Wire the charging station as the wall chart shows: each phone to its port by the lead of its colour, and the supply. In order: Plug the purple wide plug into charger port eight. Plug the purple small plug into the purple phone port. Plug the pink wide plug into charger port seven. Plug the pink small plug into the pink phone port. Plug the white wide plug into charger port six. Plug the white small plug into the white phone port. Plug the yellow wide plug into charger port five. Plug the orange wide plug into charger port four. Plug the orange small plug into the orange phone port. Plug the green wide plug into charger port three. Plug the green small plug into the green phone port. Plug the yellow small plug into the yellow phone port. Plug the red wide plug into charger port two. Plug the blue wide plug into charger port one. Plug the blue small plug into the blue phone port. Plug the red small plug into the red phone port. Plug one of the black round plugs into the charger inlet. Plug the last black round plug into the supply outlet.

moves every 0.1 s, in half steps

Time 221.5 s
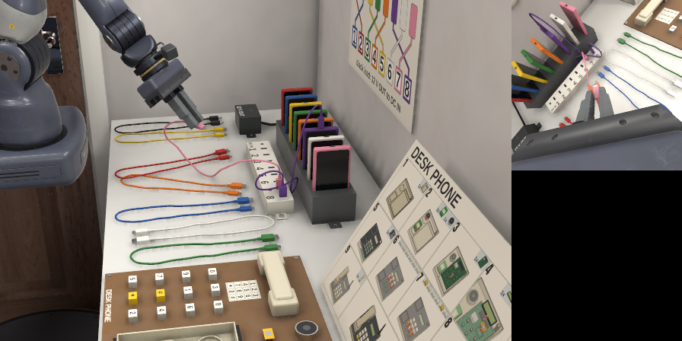C526 R474645588560578483462509408011e399525604

R526484453486468509500
R526486459484468509500
R526488465484468509500
R529490471486468509500
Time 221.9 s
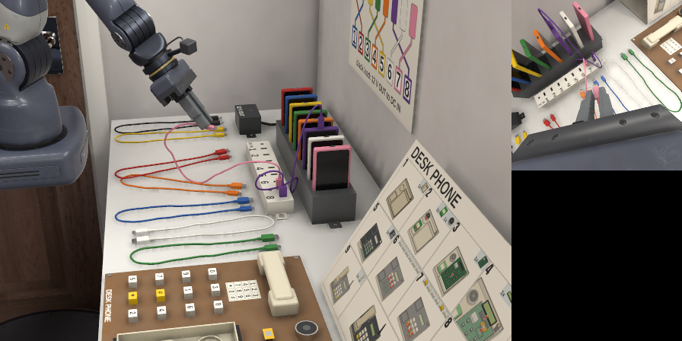C526 R480641580558581489486496401011e399525601

R533490472484464511500
R535490472481462513500
R539490474479458515500
R541490476477454517500
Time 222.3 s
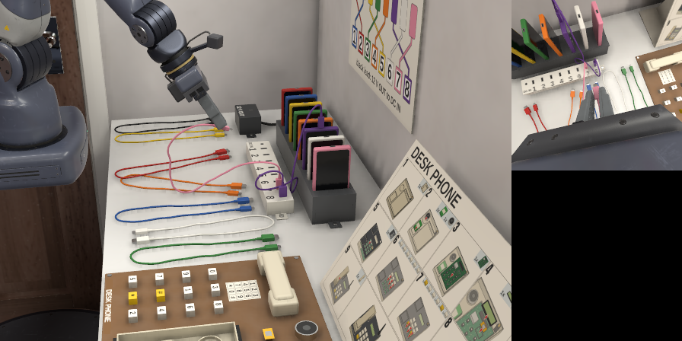C526 R488640574551586494517482403011e404526598

R543490474473452519500
R543490474471452519500
R545490474471452521500
R543490474469454523500
